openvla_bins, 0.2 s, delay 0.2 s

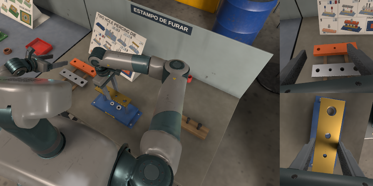R -146 3 1066, 13 61 78, -55 70 -46, 54. L -473 -193 1154, 40 -28 87, 88 39 -28, 100. Base. Camera 1051, -1 -56 -83

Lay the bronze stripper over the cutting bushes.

128 130 131 127 128 128 79 128 128 128 128 128 128 200 128 128 128
